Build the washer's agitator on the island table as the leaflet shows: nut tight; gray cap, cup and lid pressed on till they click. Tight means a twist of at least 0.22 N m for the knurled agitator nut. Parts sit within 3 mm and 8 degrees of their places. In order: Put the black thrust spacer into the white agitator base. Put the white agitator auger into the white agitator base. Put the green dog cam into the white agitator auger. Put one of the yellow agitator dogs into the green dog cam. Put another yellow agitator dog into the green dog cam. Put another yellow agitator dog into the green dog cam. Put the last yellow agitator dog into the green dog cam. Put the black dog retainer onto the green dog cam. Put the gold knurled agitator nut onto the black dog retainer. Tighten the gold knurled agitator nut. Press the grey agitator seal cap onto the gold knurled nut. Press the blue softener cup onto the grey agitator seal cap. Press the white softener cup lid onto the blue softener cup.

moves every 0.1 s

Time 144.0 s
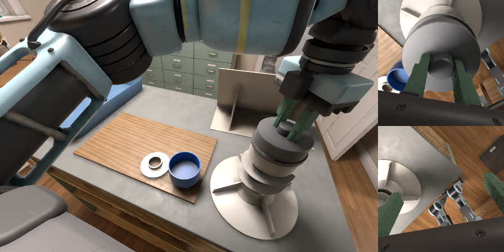C542 R606543269500600500554500416110e631517202 L549552305500600499523499403031e473510307 E523542

L500515500
L500517500
L501500501500500500500
L500500500501500501500
hold
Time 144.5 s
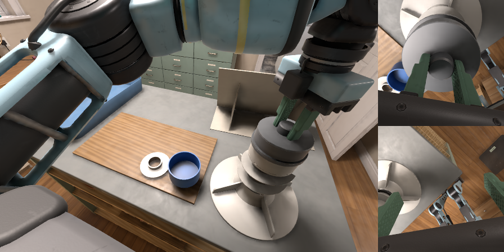C542 R606543268500600500554500416110e631517201 L549552305500600499523499403031e473511307 E523542

L500501499
hold
hold
hold
L500502500501500501500
L500504500
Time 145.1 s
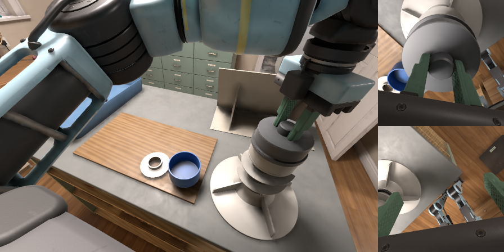C542 R606543269500600500554500416110e631517202 L549552305500600500523500403031e473511307 E523542

L499506500
L499508500
L500510500
L500512500
L500514500
L500516500
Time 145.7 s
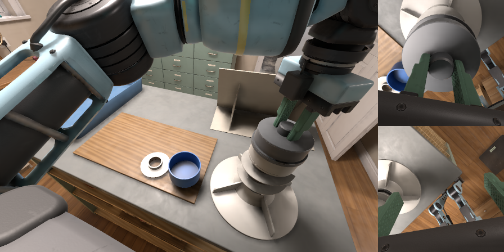C542 R606543269500600500554500416110e631517202 L549552306501600499523499403031e473511308 E523542

L499518500
L499519500
L500521500
L500523499
L501500501500500500500
